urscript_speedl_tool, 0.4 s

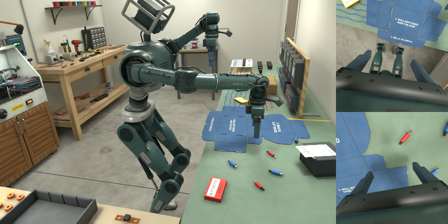R 340 516 969, 0 100 -1, -25 -1 -97, 104. L 210 279 1302, 0 100 0, -27 0 -96, 105. Base. Camera 607, -3 39 92, 100 8 0

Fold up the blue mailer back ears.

speedl(in_tool([0.000, -0.002, 0.016, 0.00, 0.00, 0.02]), a=5) # right
rq_move(137) # right
speedl(in_tool([0.160, -0.091, 0.176, 0.00, 0.00, 0.02]), a=5) # left
rq_move(135) # left
set_base([0.000, 0.000, 0.000])
